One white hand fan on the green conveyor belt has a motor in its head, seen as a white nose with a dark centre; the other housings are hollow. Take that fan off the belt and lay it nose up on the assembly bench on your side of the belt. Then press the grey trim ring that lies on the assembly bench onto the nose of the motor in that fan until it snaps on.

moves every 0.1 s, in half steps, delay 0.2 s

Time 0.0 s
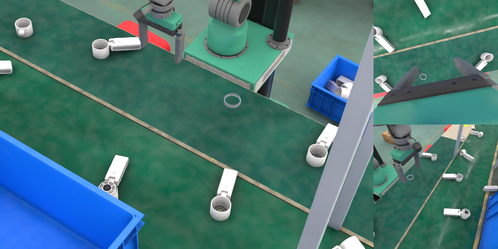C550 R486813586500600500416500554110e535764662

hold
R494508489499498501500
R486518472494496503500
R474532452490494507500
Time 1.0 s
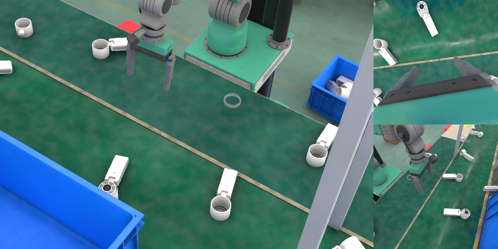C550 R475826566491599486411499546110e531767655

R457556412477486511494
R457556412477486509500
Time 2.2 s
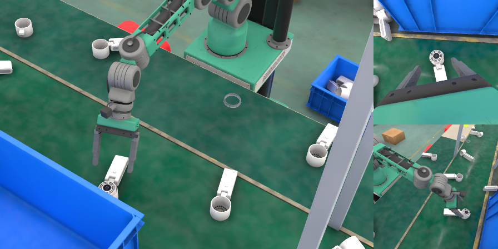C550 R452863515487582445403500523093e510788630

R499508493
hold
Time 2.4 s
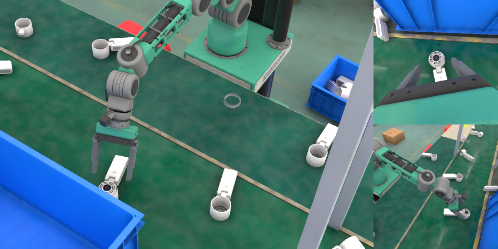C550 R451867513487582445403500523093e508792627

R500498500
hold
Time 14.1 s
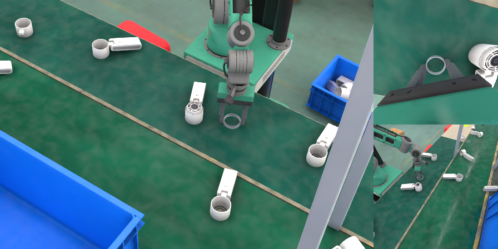C550 R544885583500600500401500514057e543768663

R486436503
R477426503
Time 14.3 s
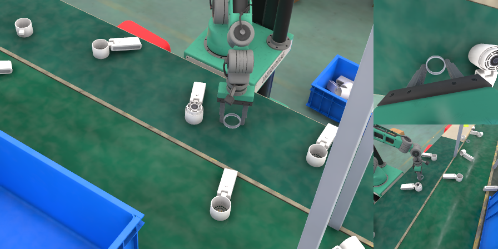C550 R544884583500600500401500514057e543768663

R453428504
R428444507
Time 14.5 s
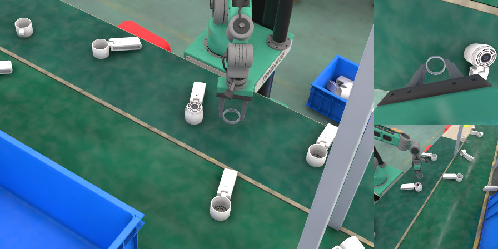C550 R543877583500600500401500514057e543767667

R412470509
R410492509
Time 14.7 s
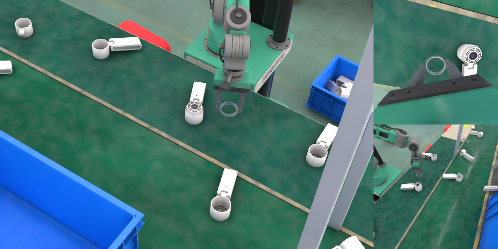C550 R538869584500600499401500514057e543766670

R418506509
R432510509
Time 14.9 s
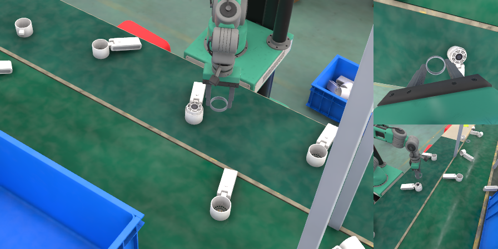C550 R529865585501600500401501514057e542766671

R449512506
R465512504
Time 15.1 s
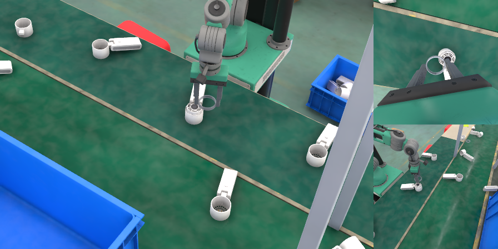C550 R521866586501600500401501514057e542766670

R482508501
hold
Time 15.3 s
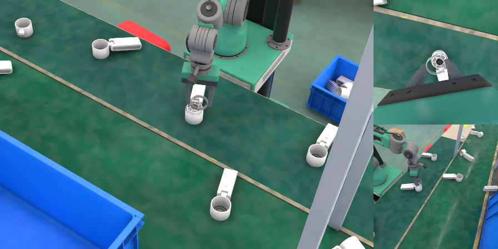C550 R515867586501600500401501514057e541766669

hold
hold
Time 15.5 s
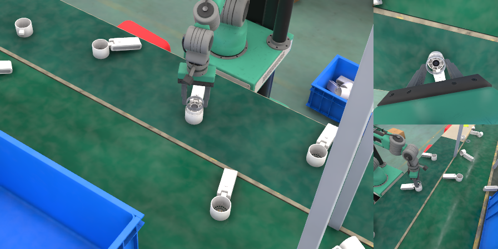C550 R513868587500600500401500514057e541766669

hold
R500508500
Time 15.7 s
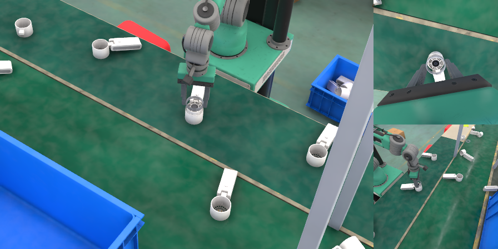C550 R513868587500600500401500514057e541766669

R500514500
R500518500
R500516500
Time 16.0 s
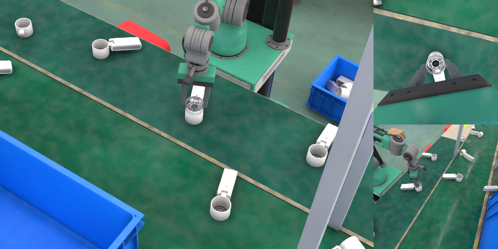C550 R513868587500600500401500514057e541766669

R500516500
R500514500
